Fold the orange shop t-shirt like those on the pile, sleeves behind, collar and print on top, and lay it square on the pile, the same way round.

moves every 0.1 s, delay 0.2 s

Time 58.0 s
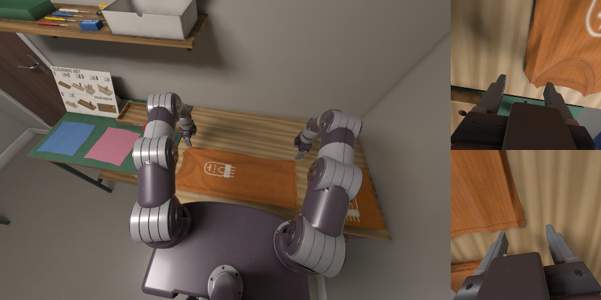C557 R605697376500600500514500599069e587590330 L452697396500600500486500401070e457589346

B492452571
B493450574
B493451573
L500500500 B493455568
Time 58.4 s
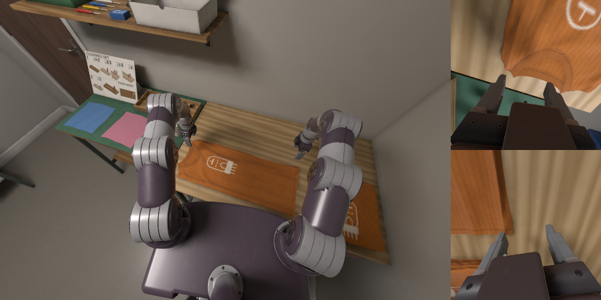C556 R604697377500600500514500599069e585591332 L451697397500600500486500401070e456589347

B494460559
B495468547
B496478533
B498490517
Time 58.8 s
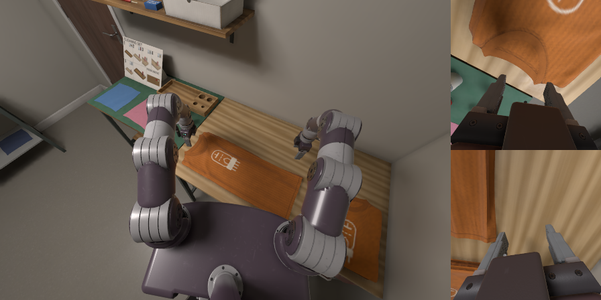C556 R604697377500600500514500599069e584591331 L451697397500600500486500401070e455590348

hold
hold
hold
hold
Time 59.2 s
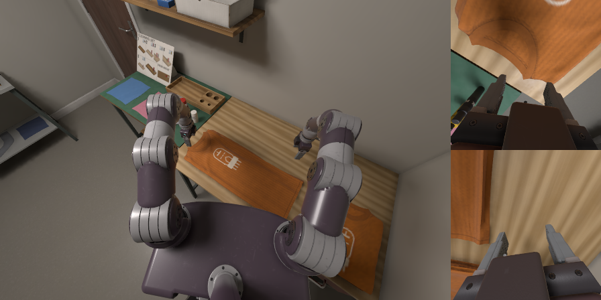C557 R603698376500600500514500599069e584591330 L451697397500600500486500401070e455590348

R501499498
hold
hold
hold
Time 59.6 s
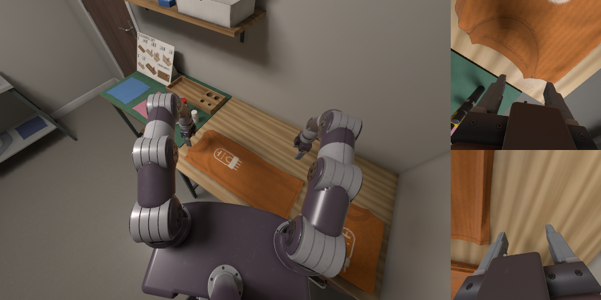C557 R604697376500600500514500599069e584590330 L451697397500600500486500401070e455589348

R498499499500502500500 L501499497500499500500
R496499499500504500500 L504499494500498500500
R492499499500507500500 L509499491500496500500
R488499499500510500503 L513498487500494500500
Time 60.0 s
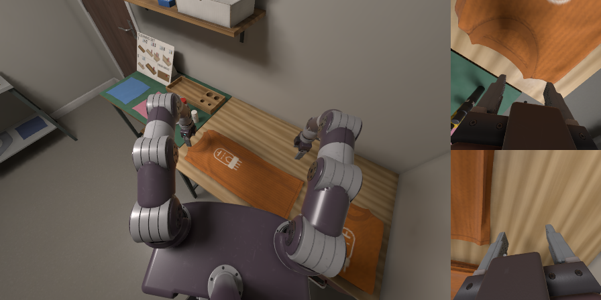C557 R603697376500600500516500599069e584590330 L452697396500600500487500401070e456589348

R484499499500514500500 L517499483500493500500
R482498500500517500500 L519499479500491500503
R480499500500518500500 L521499478500490500500
R479499500500519500500 L522499478500490500500
